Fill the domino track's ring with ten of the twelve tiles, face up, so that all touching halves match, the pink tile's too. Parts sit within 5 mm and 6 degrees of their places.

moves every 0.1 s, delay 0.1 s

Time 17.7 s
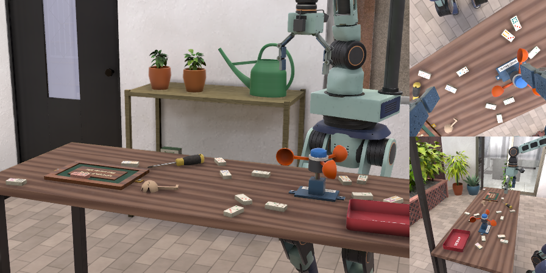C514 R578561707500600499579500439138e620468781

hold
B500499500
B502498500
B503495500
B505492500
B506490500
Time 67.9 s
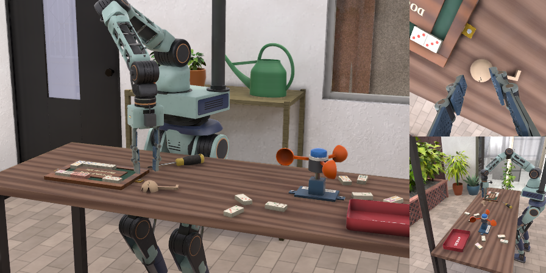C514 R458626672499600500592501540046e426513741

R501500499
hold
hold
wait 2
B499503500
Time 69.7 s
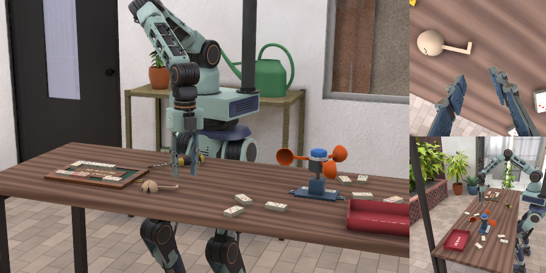C514 R488626661500600500592500540046e454513731

B488538500
B489537499
B490536499
B490534500
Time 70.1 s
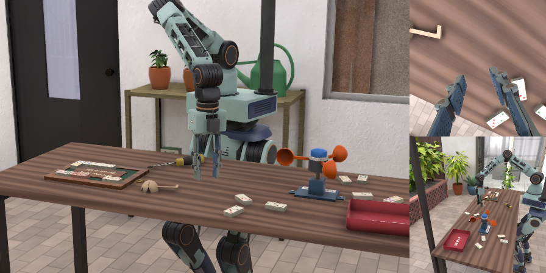C514 R506626654500600500592500540046e474513724

B490532500
B490530500
B491527500
B493524500
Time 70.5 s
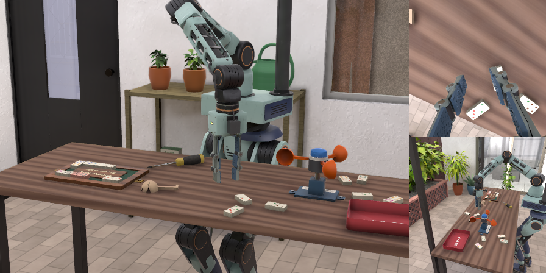C514 R518626650500600500592500540046e484513720

B494521500
B495517500
B496513500
B497509500
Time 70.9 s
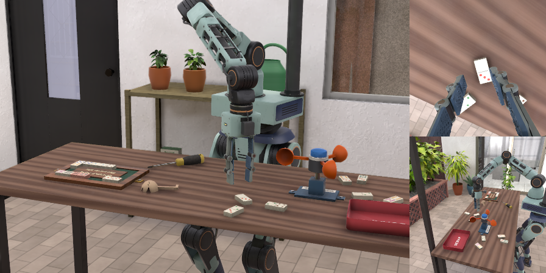C514 R526626647500600500592500540046e494513716

B499505500
hold
hold
hold
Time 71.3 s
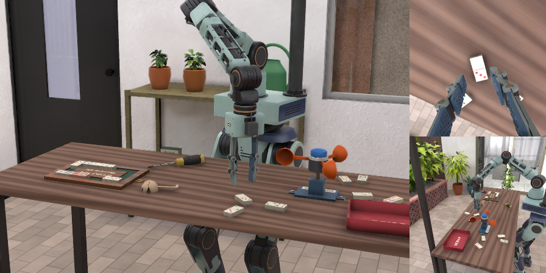C514 R528626646500600500592500540046e496513715

hold
R501505500
R501510501
R502518501
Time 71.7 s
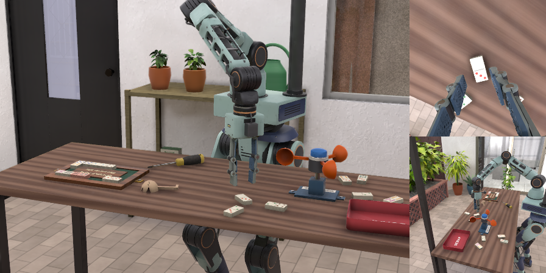C514 R528628646500600500592500540046e496514715

R502524501
R501523501
R501518500
R500511500
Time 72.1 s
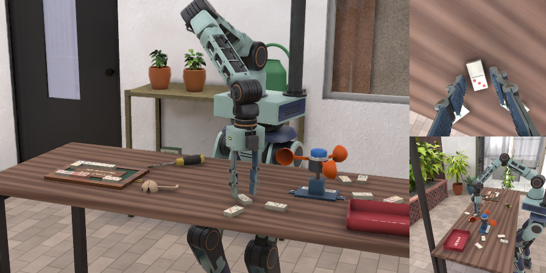C514 R529637647500600500592500540046e497518712

R500505500
R500501500
hold
hold
R500500500500500500460
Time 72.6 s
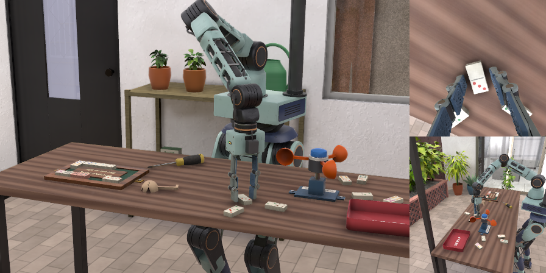C514 R529639646500600500592500540046e497519711

R500500500500500500460
R500500500500500500460
R500500500500500500465
hold
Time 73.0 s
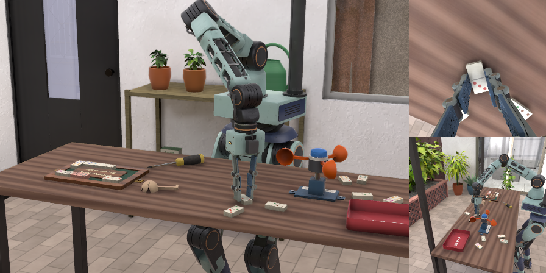C514 R529639646500600500592500540027e497519711

hold
R500497500
R500491500
R495482502500501500500
